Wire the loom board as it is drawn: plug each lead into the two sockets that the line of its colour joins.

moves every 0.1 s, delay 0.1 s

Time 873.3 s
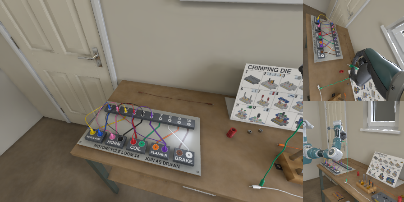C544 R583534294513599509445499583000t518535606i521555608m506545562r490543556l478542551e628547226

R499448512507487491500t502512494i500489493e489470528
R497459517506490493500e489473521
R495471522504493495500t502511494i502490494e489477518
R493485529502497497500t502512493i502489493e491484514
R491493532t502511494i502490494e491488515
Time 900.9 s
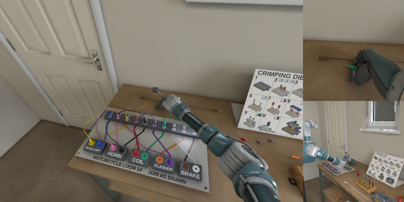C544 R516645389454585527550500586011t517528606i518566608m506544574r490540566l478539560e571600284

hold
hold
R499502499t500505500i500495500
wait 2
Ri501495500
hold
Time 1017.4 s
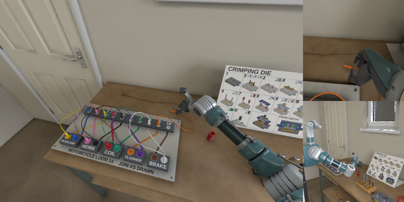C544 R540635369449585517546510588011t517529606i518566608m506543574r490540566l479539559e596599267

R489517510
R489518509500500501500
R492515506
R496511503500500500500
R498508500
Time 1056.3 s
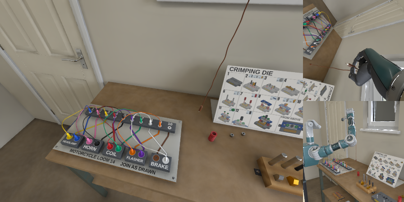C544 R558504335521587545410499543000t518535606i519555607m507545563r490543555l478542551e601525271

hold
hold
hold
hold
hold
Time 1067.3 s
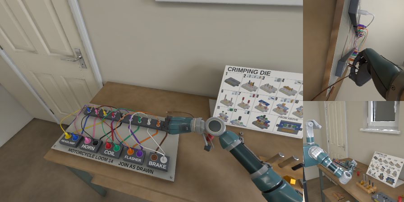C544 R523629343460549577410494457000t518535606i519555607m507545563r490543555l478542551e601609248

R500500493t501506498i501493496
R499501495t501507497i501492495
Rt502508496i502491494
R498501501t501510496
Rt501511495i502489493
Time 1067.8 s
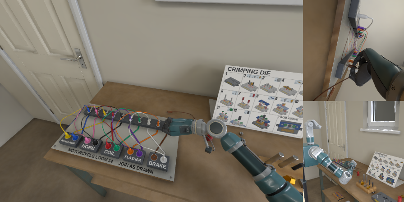C544 R523629341460549577410495457000t518535606i520555607m507545563r490543555l478542551e603608246

R499502501i500489492
Rt503512494i500488492
Rt503511495i501489493
Rt503512494
hold
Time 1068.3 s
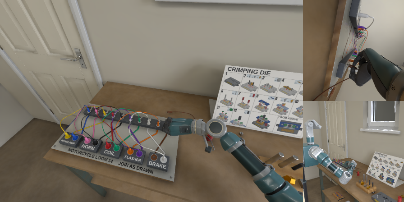C544 R523630342460549577410495457000t518535607i520555607m507545563r490543555l478542551e602609247

hold
hold
hold
hold
hold
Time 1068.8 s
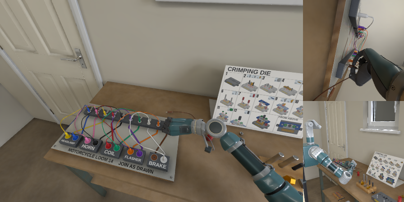C544 R523629342460549577410494457000t518535607i521555607m507545563r490543555l478542551e602609247

hold
R499500500
hold
R498501500
R498501499
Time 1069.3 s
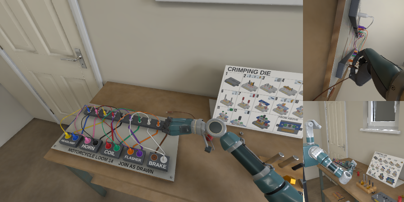C544 R523629342460549577410494457000t518535607i521555607m507545563r490543555l478542551e602609247

R499501498
R500502498
R500502499
R500502500
R499503500
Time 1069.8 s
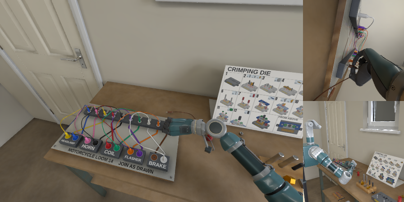C544 R523630342460549577410494457000t518535607i521555607m507545563r490543555l478542551e602609247

hold
R499504499t504512494
hold
hold
hold
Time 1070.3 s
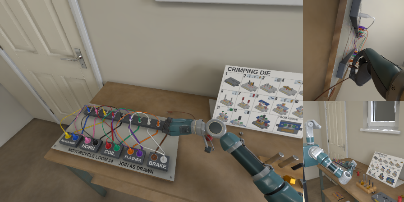C544 R523630342460548578410495457000t518535607i521555607m507545563r490543555l478542551e602609247

R499503499t505519488i502483487m500500501r499499501l501500501
R499502498t506528480i504476479
Rt506529478i505475478
R498502498m500500499r500501500
R498503498r500501499l500500499
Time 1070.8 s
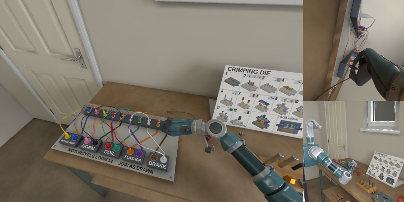C544 R523630342460549578410495457000t518536607i519555607m507545564r489542557l478542552e602609246

R498504498
R497505498
R497505498
R497504498
hold
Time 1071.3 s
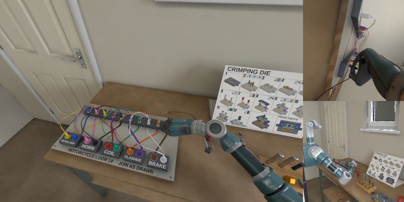C544 R523631342460548578410495457000t518536607i519555607m507545563r490543556l478542551e602609246

hold
R496503498
R495502497
R494503497
R495504497
R495507497499499501500
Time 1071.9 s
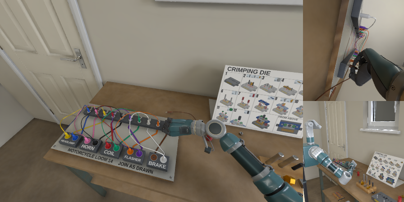C544 R523631342460548578410495457000t518536607i519555607m507545563r490543556l478542551e602609246

R496510497
R497512497499499502500
R497513497
R497514497498500501500t504529477i506475480
hold
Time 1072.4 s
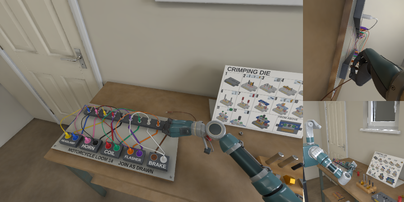C544 R523632342458548578410493456000t518536607i519555607m507545563r490543556l478542551e601610246

R497510498
R497507498t507527479i507474476
hold
hold
R498503498t504514491i503484489
R499500499500500500500t501500500i500499500
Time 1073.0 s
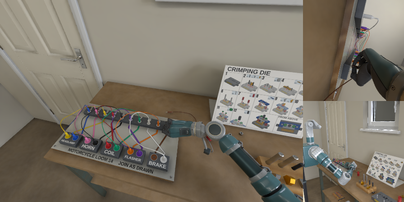C544 R523633342459548577410493456000t514538605i518556609m507545563r490543556l478542551e601611246

R499500500t500499500i500501500
R499500500t500498500i499502500
R499497500500500498500t500498500i500503500
R498494501500500496500t500497500i500503500
R498492501501500494500t501493501i499508499m500499504r500498504l500499503
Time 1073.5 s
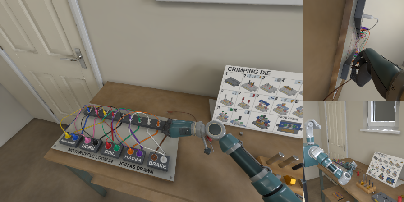C544 R523633342459549577410494456001t514535606i518559609m507545563r490543556l478542551e601610246

R498493500500500494500t502495501i499506499m500499506r500499503
R499494500i499503499m500500506r500498507l501498506
Rt502499500m500500506r500500504l501499503
Rm500500506r500500504l500500503
Rr500500502l500500502
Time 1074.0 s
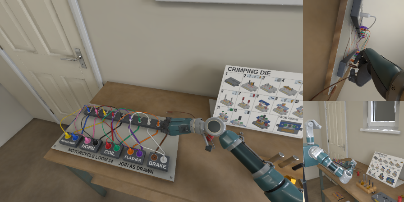C544 R523630342462552577410500456009t517530606i518564608m507544570r490541562l478540556e603607248

R498500499t500503500i500497500r500499504l501499503
Rt501505500i501495500r500499503
Ri501495500
Rt500503500i501495500
Ri501495500
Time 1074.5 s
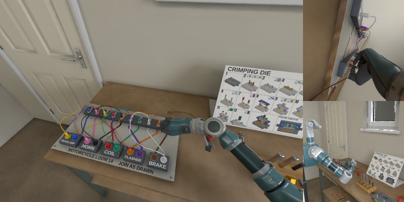C544 R523631342462552577410500456002t518534606i518560608m507544574r490540566l479539559e603607248

Ri500495500
Rt500502500i500499500
Rt501503498i501495497r500500499
Rt502515490i503485489m500500498r500500497l500501498
Rt503523483i505477481m500500497l501500497
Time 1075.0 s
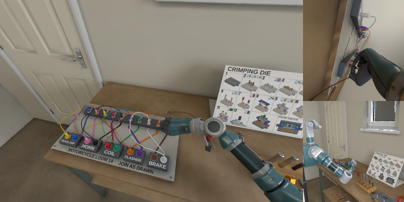C544 R523631342462551577410499456000t518536606i519556608m507544574r490540566l479539559e603607248

Rt504526481i506476479m500500497r500500497l501500497
Ri506475480m500500497r500500497l501500497
Rt503522485i505478483m500500497
Rt502517489i504481487m500500497r500500497l500500498
Rt502513492i504484490m500500497l500500498
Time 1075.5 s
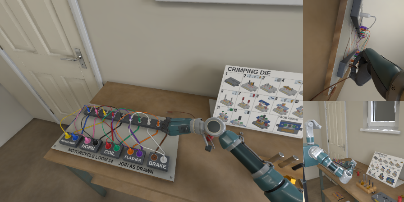C544 R523631342462551577410499456000t517537606i519556609m507544569r490540561l479539555e603607248

Rt502512493i503486491m500500497r500501497l500501498
Rm500500497l500501498
Rm500500497r500501497l500501498
Rm500500497
Rm500501498r500501498l500501499
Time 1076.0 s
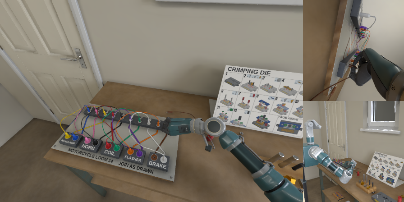C544 R523631342462551577410499456000t518536606i519555609m507544564r490541557l478540552e603607248

R500500499
R500500498
Rt502514491i504484489r499501500
R499500498t502517489i504482487
R499500498t503519487i505480484
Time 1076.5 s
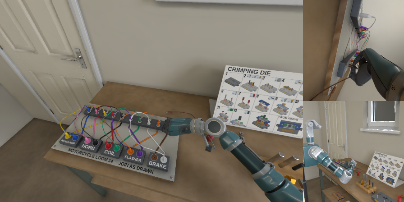C544 R523630342462551577410499456000t518536606i519555609m507545563r490542556l478541551e603607248

Rt503522485i505478482
Rt504524482i506476479
Rt504526480i507474477
hold
hold
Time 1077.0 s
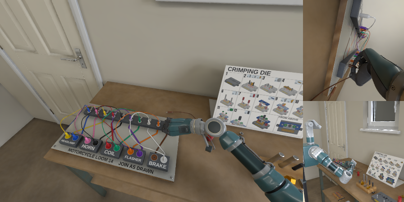C544 R523630342462551577410499456000t517537606i519556609m507545563r490543556l478541551e603607248

Ri507473476
R500501498
R500502498
R500503498
R500506499
R501509499499500501500e500501498
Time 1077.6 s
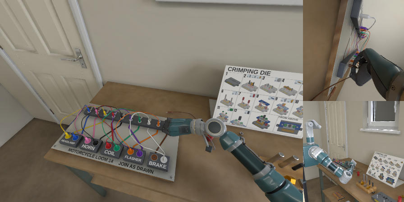C544 R523631342462551577410499456000t517537606i518556609m507545563r490543556l478541551e603608247

R502511499
R502513499499500501500
R502514499
R502514499498500500500
R501511499
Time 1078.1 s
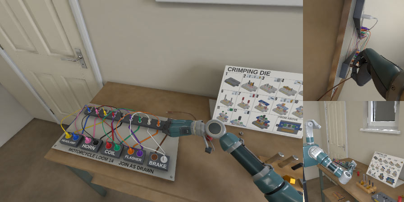C544 R524633342461550577410497457000t514539605i518557609m507545563r490543556l478541551e603608247

hold
R500509499
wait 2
R499504498500500498500
R499500498501500496500
R499499498
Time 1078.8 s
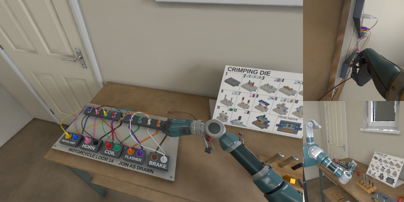C544 R524633342462551577410497457000t514539605i518557609m507545563r490543556l478541551e603608247

R499499498
hold
R499499498
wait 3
Rt503514492i503484490
Rt499500500i500499500
Rt500499500i500501500
Rt500498500i499502500
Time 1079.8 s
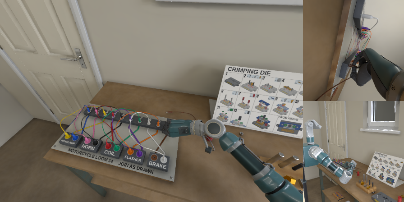C544 R523632341463551577410499457000t515538606i519556609m507545563r490543556l478541551e603608247

Rt500498499i499502499
Rt500497499i499503499
Rt501492501i499508499m500499504r500499502l500499502
Rt502493502i499507499m500499506r500498506l501498505
Rt502495501m500500506
